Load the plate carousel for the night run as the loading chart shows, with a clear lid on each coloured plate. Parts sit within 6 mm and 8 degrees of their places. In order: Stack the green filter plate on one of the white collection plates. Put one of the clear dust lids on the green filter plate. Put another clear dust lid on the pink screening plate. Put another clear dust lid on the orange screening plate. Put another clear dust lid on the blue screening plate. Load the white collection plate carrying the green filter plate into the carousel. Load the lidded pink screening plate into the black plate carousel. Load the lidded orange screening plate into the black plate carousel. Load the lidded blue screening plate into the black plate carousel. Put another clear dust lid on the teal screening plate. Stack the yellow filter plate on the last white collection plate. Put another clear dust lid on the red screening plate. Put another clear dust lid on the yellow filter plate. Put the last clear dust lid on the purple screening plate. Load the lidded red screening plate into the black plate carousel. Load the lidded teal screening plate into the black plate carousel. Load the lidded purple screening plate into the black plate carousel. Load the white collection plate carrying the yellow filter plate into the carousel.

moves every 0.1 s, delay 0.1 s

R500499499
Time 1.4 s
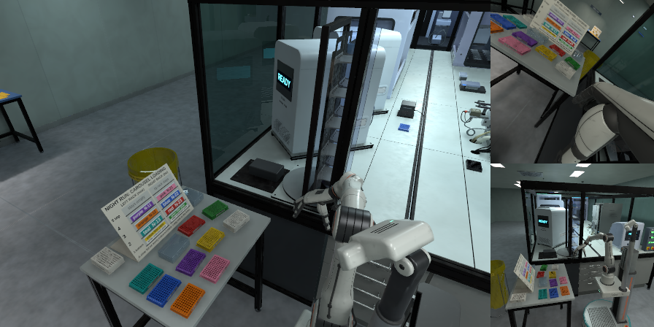C532 R574742506500600501418500557136t521485675i530648677m506649678r482650673l460647646e571648398

hold
Ri501500500m501500500r500485502l500497502
R499500500i503500500m502500500r501441491l502469509
Ri503500500m503500500r502417458l509424494
Rr503431425l510414454
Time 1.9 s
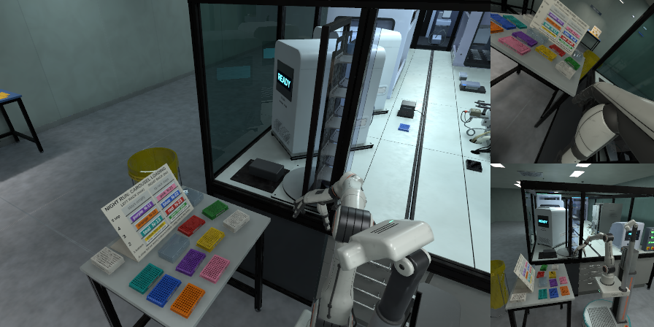C532 R573743506500600501418500557136t521485675i533648677m508649678r483587660l464607655e571648398

R500499499r502469435l506447436
Rl501487452
Rr501500492l499502479
Ri501498501r501500497l501501492
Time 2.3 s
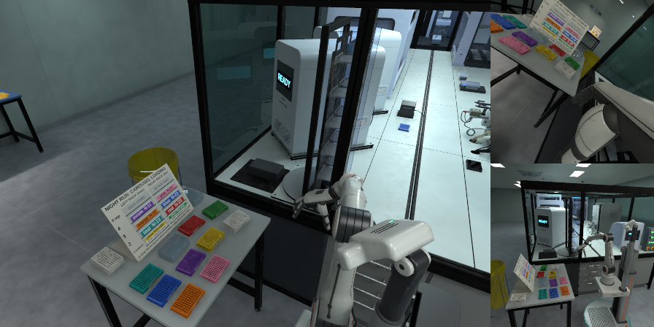C532 R574742506500600501418500557136t521484675i533648677m509649678r485557595l469555589e571648398

R493500499t500506501i501491501m500494500
R483499498500501500500t500511502i500486501m500488500
R470499497t500512501i500488500m500488500
R458498496500502500500t500513500i500490499m500488500
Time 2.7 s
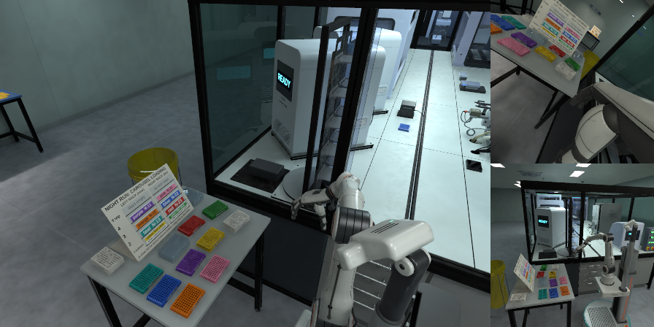C532 R564742505500600500419500558117t521497677i534633678m509637678r486557594l470555585e569648395

R449498496500503500500t500510500i500490500m500488500
R444497495501503500500t500510500i500495500m500489500
R442497495501503500500t500505500i500496500m500495500
R443497495501503501500t500503500m500497500
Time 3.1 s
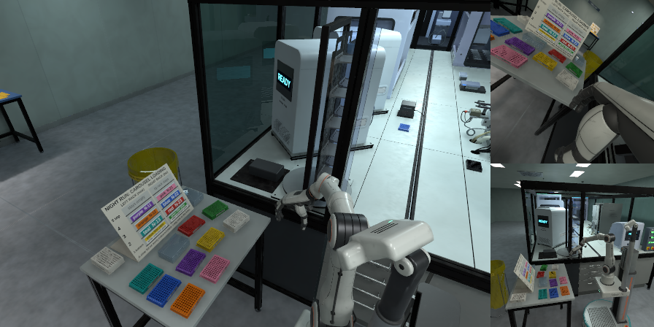C532 R543742503501600500421501562097t522507677i533625678m509625678r486557594l470555585e565646389

R442497495501502501500t500501500l500500499
R442497495501502501500t500507500i500496500m500495499r500501497l500501497
R442497495501503502500t500501500i500499500m500499500r500501500l500500499
R442496496501503502500i500501500m500501500l500500501
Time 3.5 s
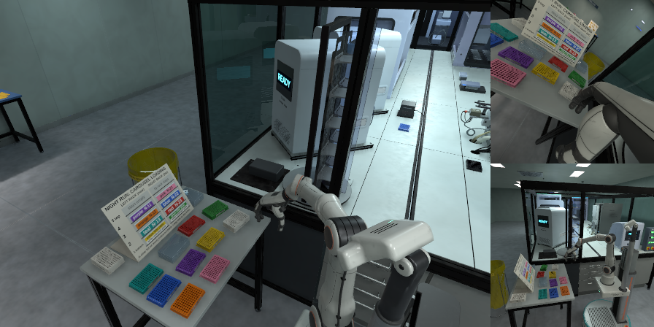C532 R517741501501600500424501565089t522511677i533622678m509622677r486557592l470556583e563646386

R442496496501503501500
R442497495501503501500
R443497495501503502500
R442496496501503502500
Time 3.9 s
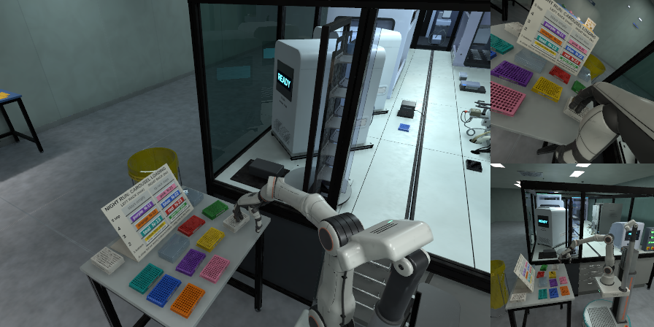C532 R489740499500600500428500569094t521509677i534624678m509624678r486557594l469555585e559647389

R442496496501502501500
R442496496501502501500
R445497496501503502500
R449499496501503502500
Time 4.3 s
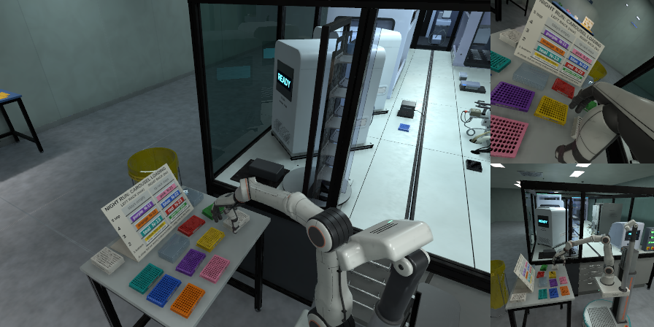C532 R467739497500600500430500571094t521509677i534624678m509624678r486557594l469555585e552648396

R458499496
R471499497501501501500
R484499499
R494499500
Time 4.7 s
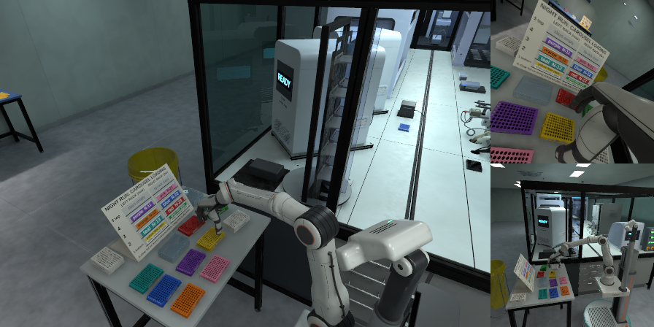C532 R452739496500600501431500573094t521509677i534624678m509624678r486557594l469555585e546650399

hold
hold
hold
hold
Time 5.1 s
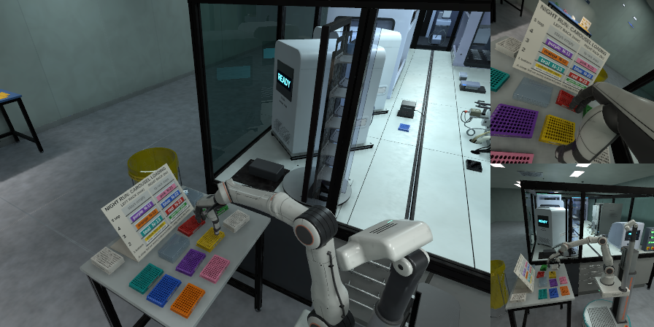C532 R452739496499600501431499573094t521509677i534624678m509624678r486557594l469555585e546650400

hold
R502498499
hold
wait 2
B500499500
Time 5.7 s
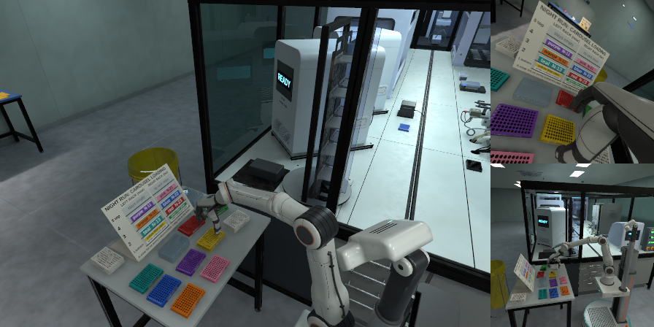C532 R452738496499600501431499573094t521509677i534624678m509624678r486557594l469555585e546650399

B503494501
B507484503
B512473505
B516464507
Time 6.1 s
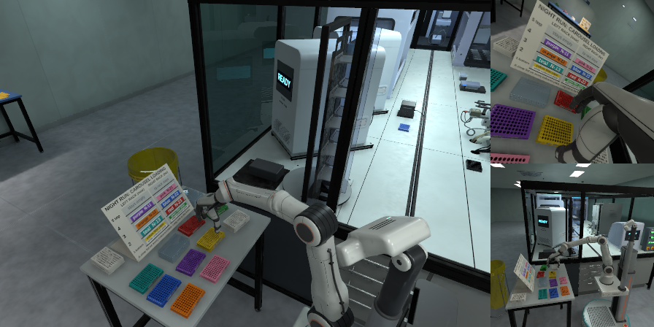C532 R453738501499600501431499572094t521509677i534624678m509624678r486557594l469555585e547650406

B520456509
B523449510
B526445511
B527442511
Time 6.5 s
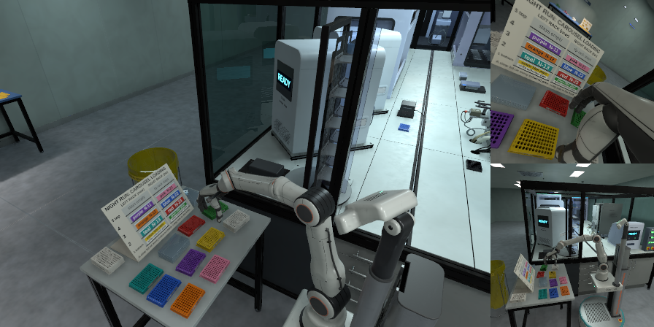C532 R453738521499600501429499570094t521509677i534624678m509624678r486557594l469555585e550650428

B527441511
B526442511
B524446511
B522452509
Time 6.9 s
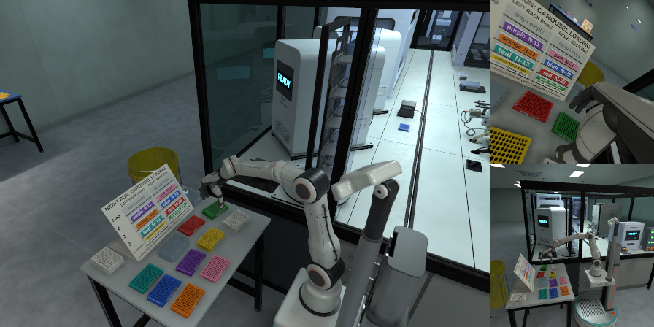C532 R453738545499600501426499568094t521509677i534624678m509624678r486557594l469555585e553650455

B519460508
B515467507
B510477504
B505488502
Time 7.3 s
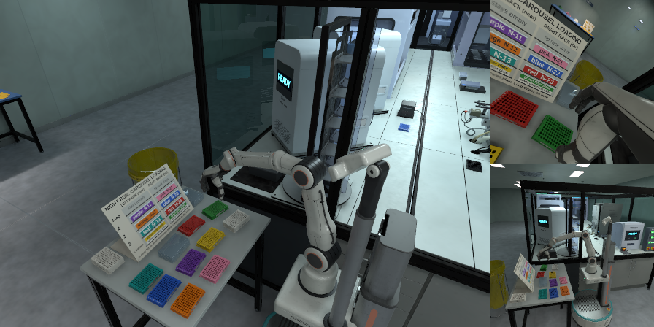C532 R452738558499600500425499566094t521509677i534624678m509624678r486557594l469555585e554650470

hold
hold
hold
hold
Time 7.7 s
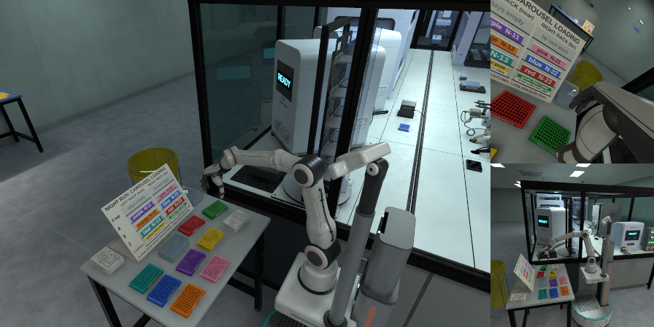C532 R452738558499600501425499566094t521509677i534624678m509624678r486557594l469555585e554650471

hold
R501504499e500505500
R501512499e500513500
R501520500e500519500
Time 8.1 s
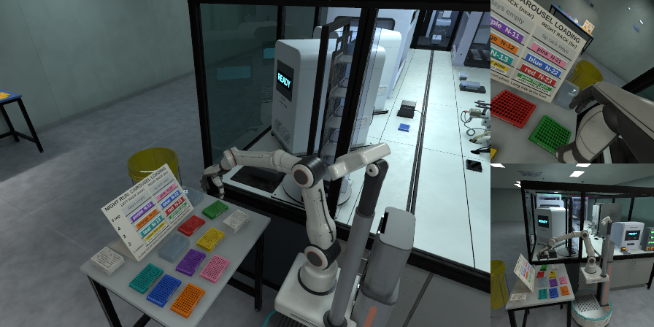C532 R452741558499600501425499566094t521509677i534624678m509624678r486557594l469555585e554653471

R501523500e499521501
R501523500e499521501
R501520499e500521500
R501513499e501520499
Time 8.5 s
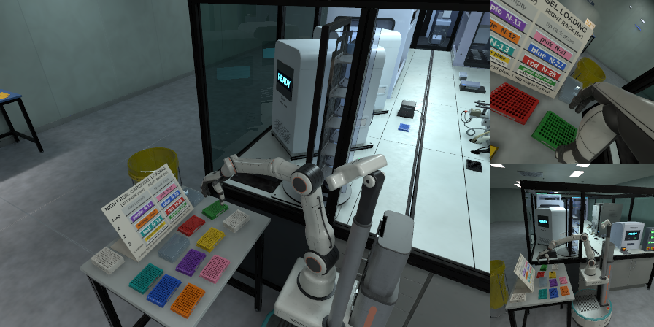C532 R452752558499600501425499566094t521509677i534624678m509624678r486557594l469555585e554662471

Re501511499
R501500500
R501499500
hold
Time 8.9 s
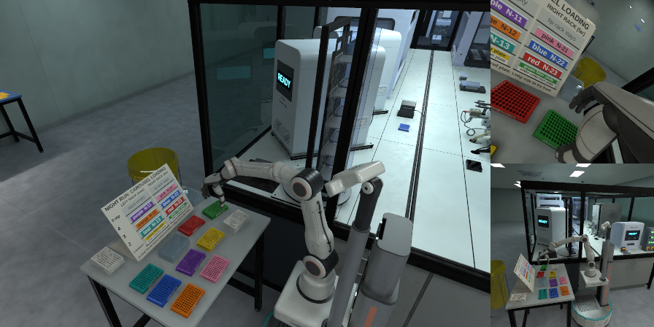C532 R452753558499600501425499566094t521509677i534624678m509624678r486557594l469555585e554665471

hold
R502505498
R503510496500501500500
R503513497
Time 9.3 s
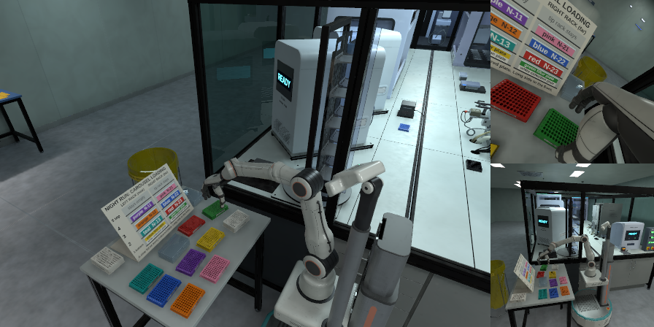C532 R452755558499600501425499567094t521509677i534624678m509624678r486557594l469555585e554665471

R502513499
R501510500
R501506499
R501502499
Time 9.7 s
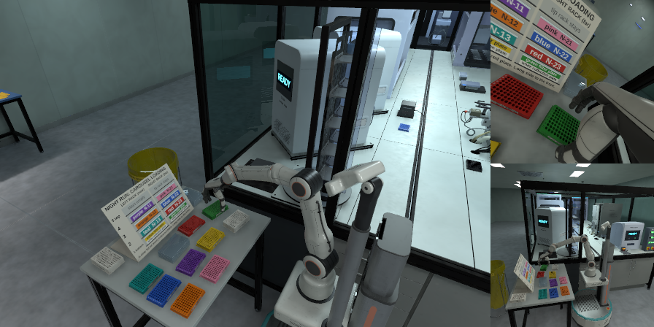C532 R453760558499600501426499567094t521509677i534624678m509624678r486557594l469555585e553665472

hold
hold
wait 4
R499506503500501501500
R498512505500502501500
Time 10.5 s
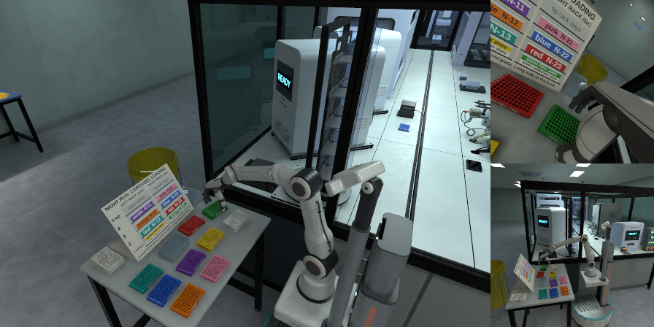C532 R452761558499600501426499567094t521509677i534624678m509624678r486557594l469555585e553665472

R499515504
R500513501
R501510500
R501506499
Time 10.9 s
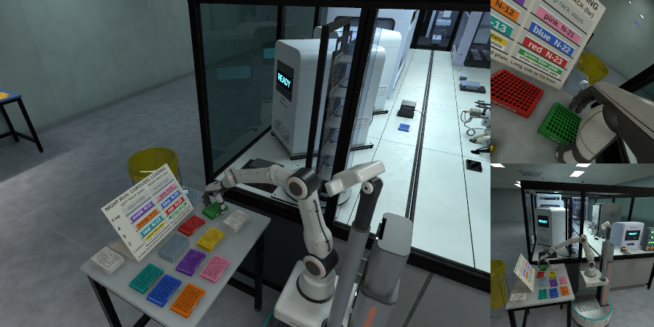C532 R452767559499600500427499568094t521509677i534624678m509624678r486557594l469555585e551666474

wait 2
R501499500
Rt500502500i500497500m500497500
Rt500508500i500491500m500492500
Rt500511500i500488500m500489500
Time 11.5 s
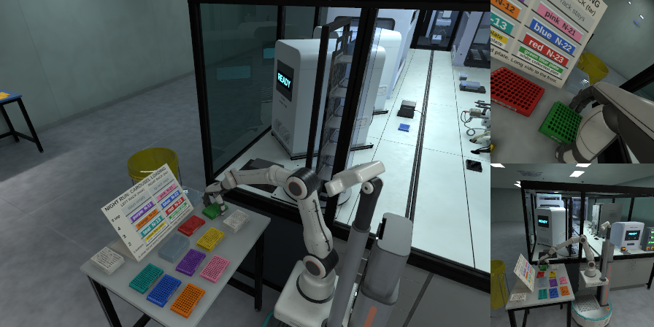C532 R452768559499600501427499568091t521510677i533622678m509623678r486557594l469555585e551666474

Rt500501500i500499500m500499500
Rt500504500i500499500m500499500r500500498l501500498
Rt500509499i500497500m500497499r500500496l501501496
Rt500513499i500494500m500494499r500500496l501501496
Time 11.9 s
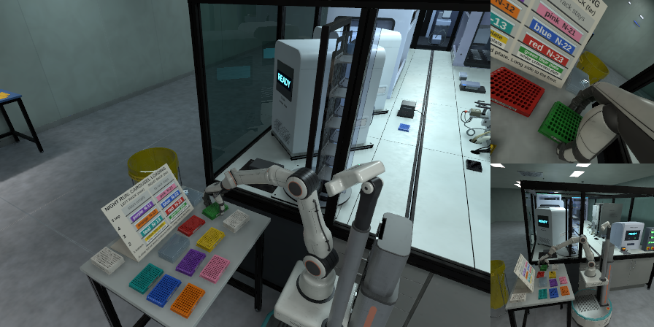C532 R452768559499600501427499568080t521516677i534617678m509617678r486557592l470555584e551666474

Rt501512499i500492500m500493499r499500496l501501496
Rt501512499m500492499r499500496l501501496
Rr500500496
Rr500501496l500501497
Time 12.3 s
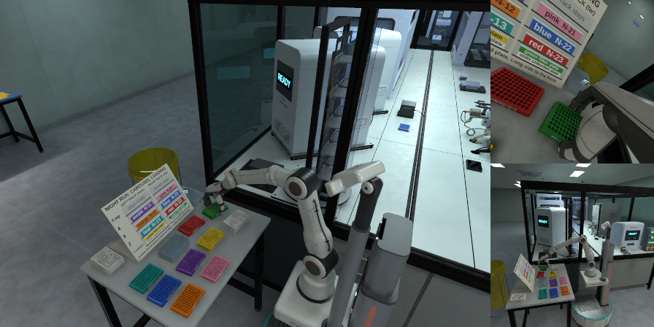C532 R452768559499600501427498568077t522517677i534615678m509616678r486557587l470557578e551666474

R501497499r500501496l500501497
R502490499
R504480497i499493499r500501496l500501497
R511471492500499500500
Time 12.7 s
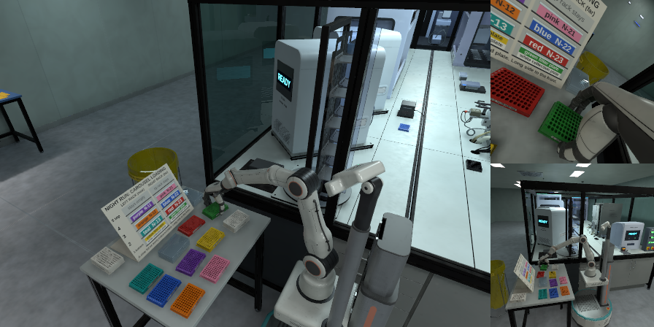C532 R452766559498600501427498568077t522517677i534615678m509616678r486558583l469558575e552666473

R519468486
R527477480500498500500t501513499r499502499l500501499
R531488476500497499500
R530496477499497499500
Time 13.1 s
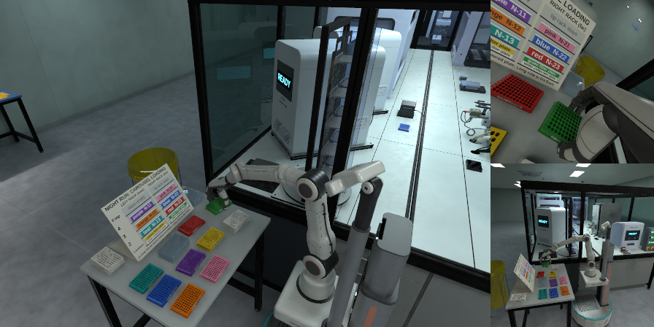C532 R461755552498600502425497566077t521517677i534615678m509615678r486560580l469560573e563662463

R527499480
R522500484499499499500
R517500487499498499500
R511500491
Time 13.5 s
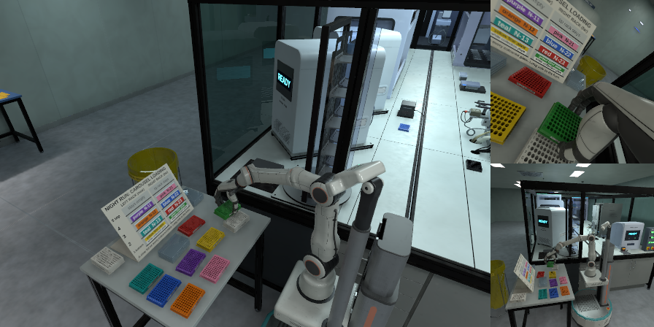C532 R473754544498600501423498564077t522517677i534615678m509615678r486560580l469560572e572661455

R507500495
R504500497
hold
hold
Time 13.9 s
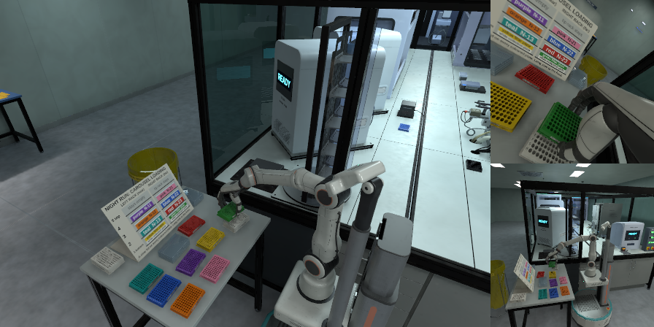C532 R475754542499600501423498564077t522517677i534615678m509615678r486560580l469560572e573661454

hold
hold
hold
hold
R508501494500500502500
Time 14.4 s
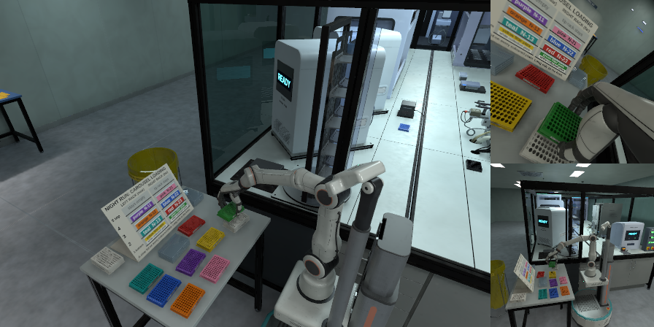C532 R475754542499600501423498564077t522517677i534615678m509615678r486560580l469560572e573661454

R516503487501500504500
R519503485501500505500
R518503486500500505500
R512505491
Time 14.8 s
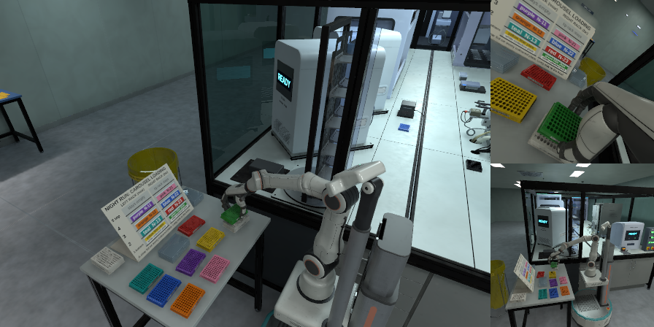C532 R482756536491600502423492563077t522517677i534615678m509615678r486560580l469560572e580661445

R506505495500500501500
R502505498
R501504500499500500500
R500503500
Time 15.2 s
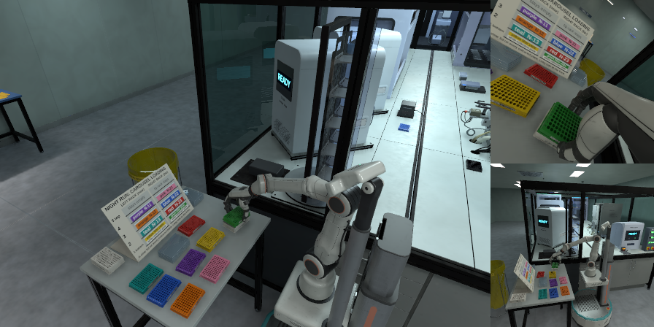C532 R483758535491600502423492563077t522517677i534615678m509615678r486560580l469560572e581661444

R499501500
R497499499
R496499499
R497500500500500499500
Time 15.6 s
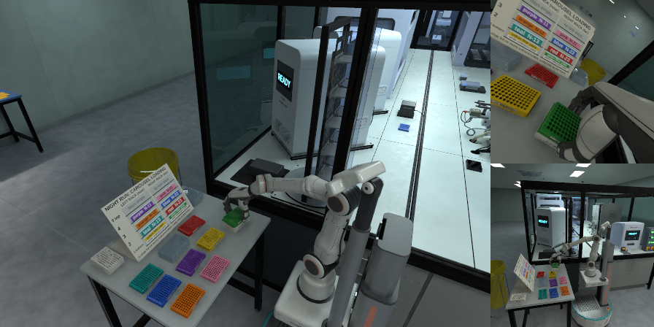C532 R482758535491600501423492563077t522517677i534615678m509615678r486560580l469560572e580661445

R498501501500500498500
R499501500500500497500
R499502500500500496500
R499502500500500496500
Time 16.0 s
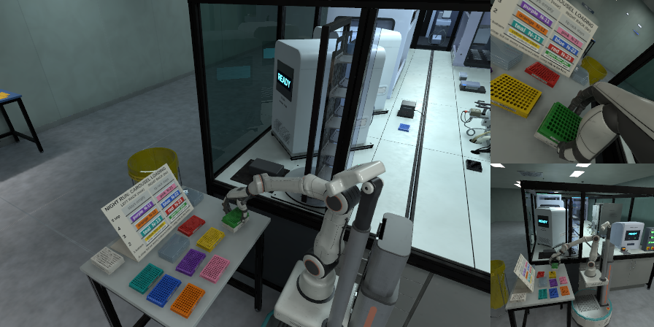C532 R481759535495600501423496564077t522517677i534615678m509615678r486560580l469560572e579661447

R499502500500500496500
hold
hold
hold
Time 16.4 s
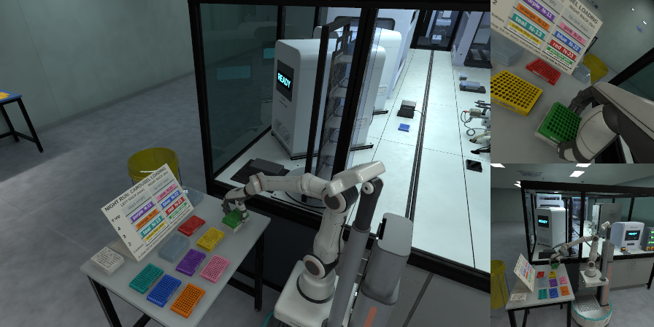C532 R481760535499600501423499564077t522517677i534615678m509615678r486560580l469560572e578661448

hold
hold
R500500500
hold
R500500499
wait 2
Rt500510500i500495500m500496500
Rt500503500i500498500m500499500
Rt500499500i500501500m500501500
Rt500499500i500501500m500501500
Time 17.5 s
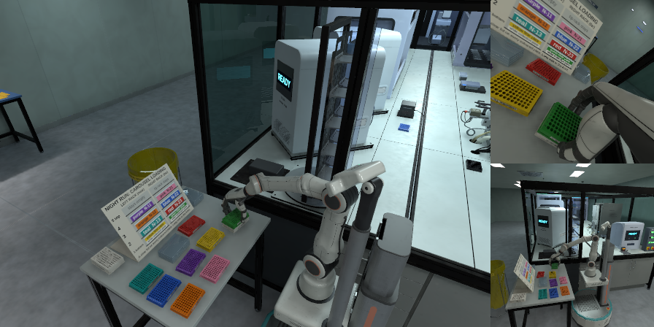C532 R481760535499600501423498564080t521515677i534616678m509617678r486560580l469560572e578661448

Rt500499500i500502500m500502500
Rt500498500i500503500m500502500
Rt500495500i500506500m500506500r500499502l500499502
Rm500505500r501496504l500500504
Rt500497500r500498508l501498505
Rr500499506l502497508
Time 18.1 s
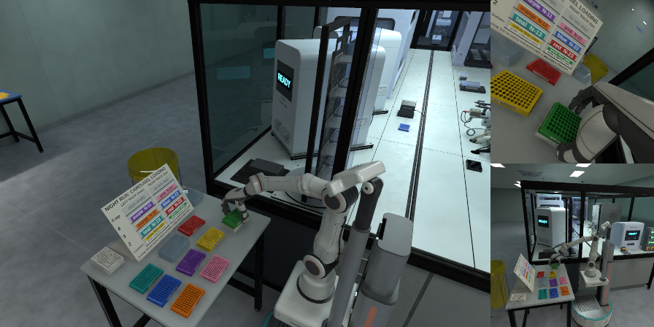C532 R481760535499600501423499564091t521510677i534622678m509622678r486557584l468559576e578661448

R500499500r500500504l501496505
Rr500500503l501498504
R500497501r500500503l500500503
R496490504r500500503l501500503
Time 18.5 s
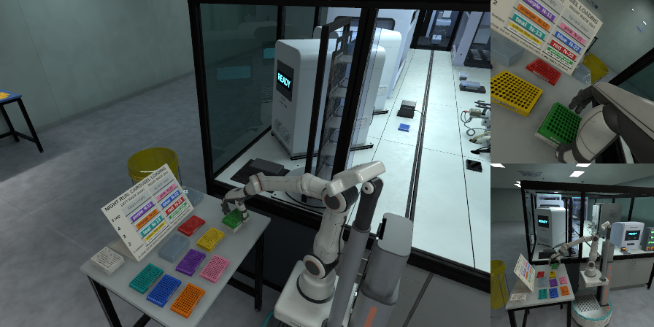C532 R481760535499600501423499564091t521510677i534622678m509622678r486557589l470555582e578661448

R490483508t500497500i500503500m500503500r500500503
R476483518500498500500t500492500i500509500m500509500r500500503
R463487529500497500500t500487500i500514500m500514500
R455494536499497500500t500484500i500516500m500517500
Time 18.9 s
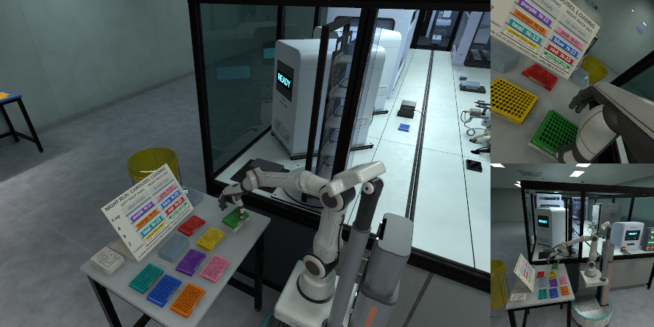C532 R473754541499600501422499562103t521504677i534629678m509628678r486557593l470555585e570661456

R452498539500497501500t500487500i500515500m500516500
R451500539501497501500t500490499
R450500539501497501500
R451500539501497502500
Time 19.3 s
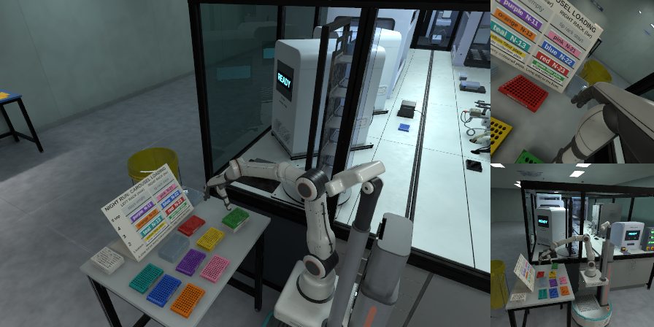C532 R449753559501600499418501558136t521487676i534645678m509647678r486557594l470555585e551666475

R451499539501497502500i500502499
R453499537501497502500
R456499533502497502500i500503499
R460500530502497503500
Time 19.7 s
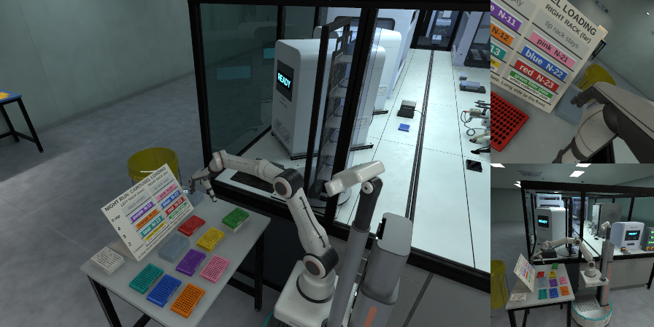C532 R430753574501600499416501554136t521486676i534642679m509647678r486557594l470555585e533681491

R466500525501497503500
R473501520501498502500
R479502515501499502500
R486503510501499502500
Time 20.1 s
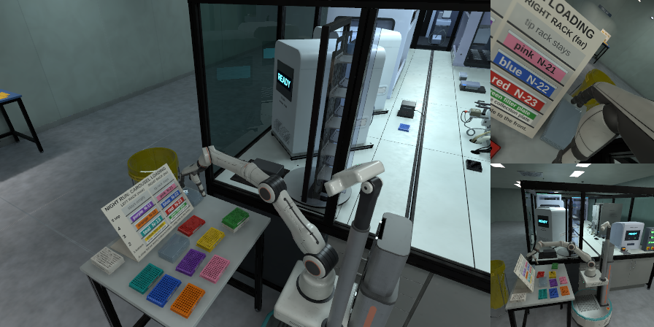C532 R416754583500600499414500551136t521486676i534645678m509647678r486557594l470555585e522697502

R493503506
R498501502
R500500500501500501500
R501499500
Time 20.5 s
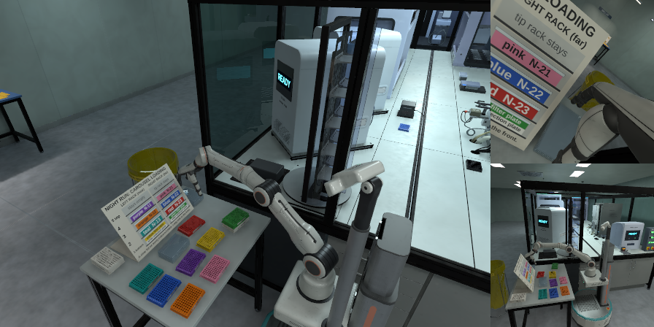C532 R413755586499600500413499550136t521486676i534645678m509647678r486557594l470555585e520699503

hold
hold
hold
hold
hold
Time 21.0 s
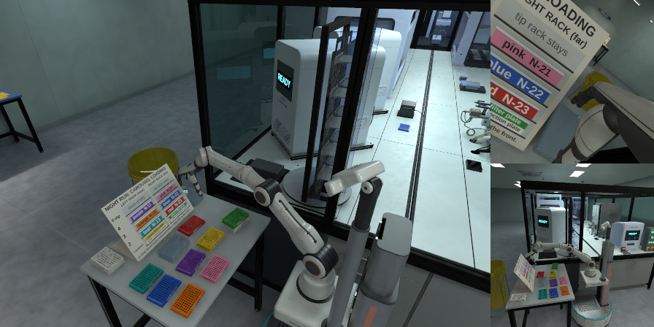C532 R413755586499600500413499550136t521486676i534645678m509647678r486557594l470555585e520699503

hold
R501498499
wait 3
R501505500
R501512500
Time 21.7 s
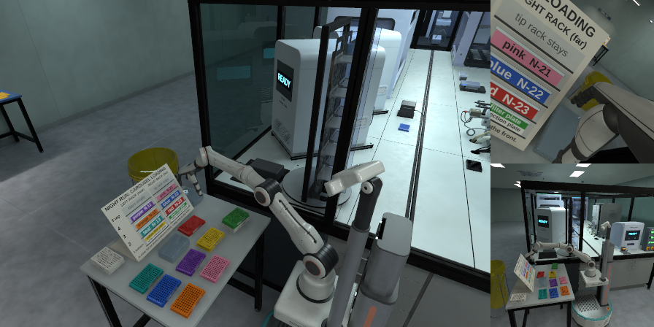C532 R413755586499600501413498550136t521486676i534645678m509647678r486557594l470555585e520699503

R502514499
R502512499
R501508500
R501505500
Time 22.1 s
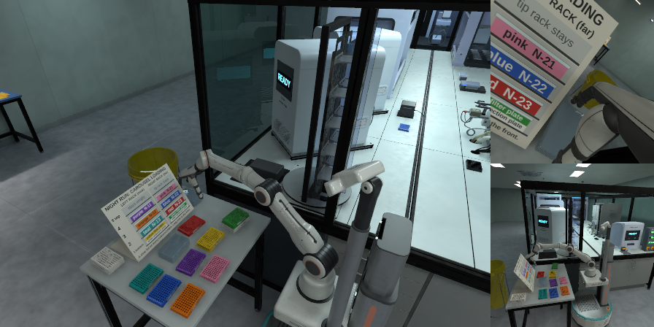C532 R413761586499600500413499550136t521486676i534645678m509647678r486557594l470555585e521699503

R501501499
hold
hold
Rt500505501i500499500m500497500
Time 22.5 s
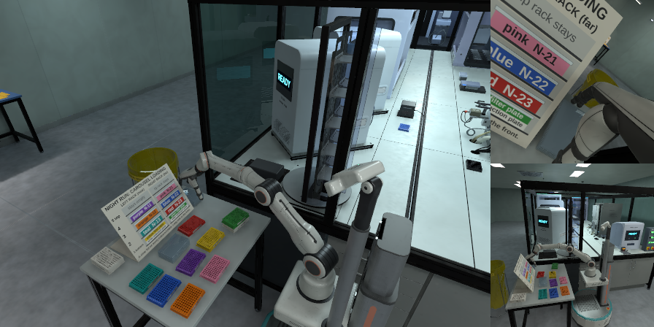C532 R413762586499600500413499550136t521486676i534645678m509647678r486557594l470555585e521698503

Rt500507501i500494500m500491500
Rt500507500i500493499m500490500
Rt500499500i500505498m500495500
Rt500503501i500504500m500500501
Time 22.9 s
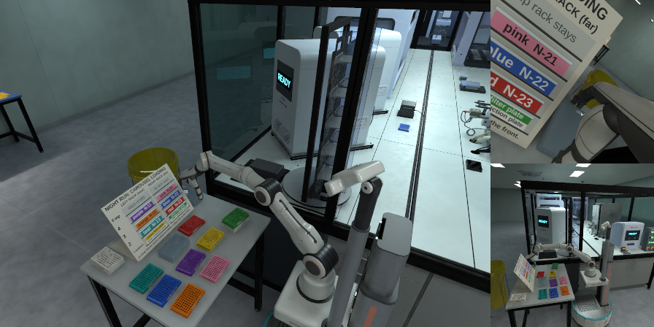C532 R413762586499600500413499550128t521490676i534640678m509639678r486557594l470555585e521698503

Rt500508502i500501501m500499500r500500497l500501497
Rr500500496l501500496
Rt500505501m500497500r500500496l501500496
Rm500495500r500500496l501501496
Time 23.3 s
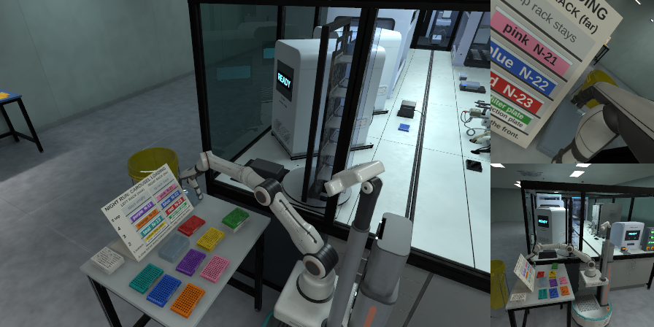C532 R413762586499600500413499550127t521493677i534643679m509641678r486557590l470556581e521698503

Rr500500496l500501497
Rr500501496l500501497
hold
R501492499m500496501r499502498l500501498
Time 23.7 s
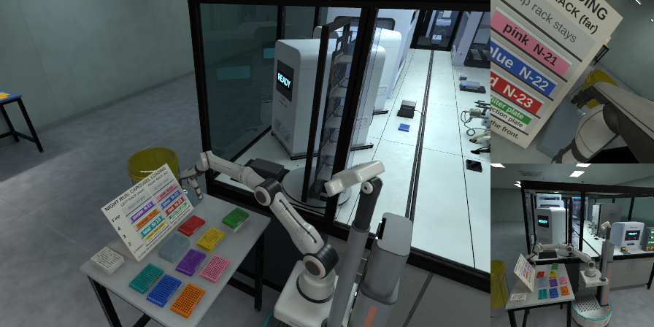C532 R413762586499600500413499550128t521492677i534642679m509641678r486558585l470557577e521698503

R503481499500502500500
R513476494500508500500
R525479488500515500500
R533485482501520500500
